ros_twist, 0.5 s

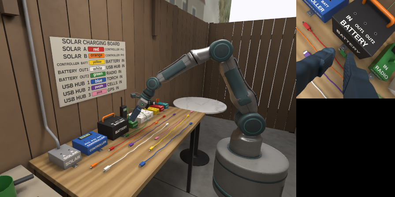R 578 344 123, 40 34 -85, 65 -76 0, 22. Base. Camera -135 985 513, 65 -71 -27, -74 -67 0

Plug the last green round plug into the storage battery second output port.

twist: {linear: {x: 0.018, y: 0.056, z: -0.001}, angular: {x: -0.40, y: 0.38, z: 0.41}}
gripper: {position: 0.022}
cmd_vel: {linear: {x: 0.000, y: 0.000}, angular: {z: 0.000}}
